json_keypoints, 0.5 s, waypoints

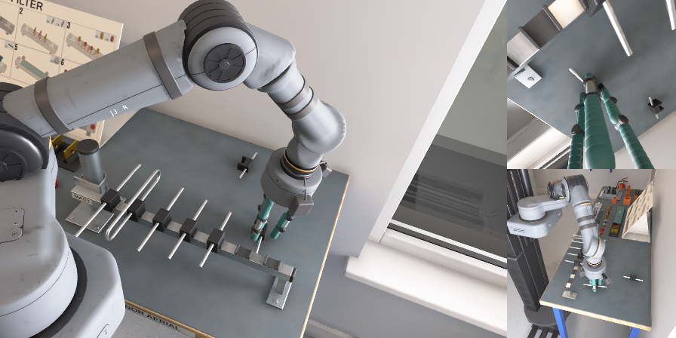R 460 -192 878, -1 18 -98, -14 97 18, 37. Base. Camera -102 -303 1586, 70 19 -69, 37 -92 11
{"arm": {"points": [461.6, -213.7, 996.3, 464.0, -220.3, 873.1, 455.9, -164.5, 883.3]}, "base": [0.0, 0.0, 0.000]}

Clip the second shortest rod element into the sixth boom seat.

{"arm": {"points": [441.9, -235.3, 1027.1, 446.0, -199.6, 912.2, 433.0, -185.4, 917.9]}, "base": [0.0, 0.1, 0.000]}
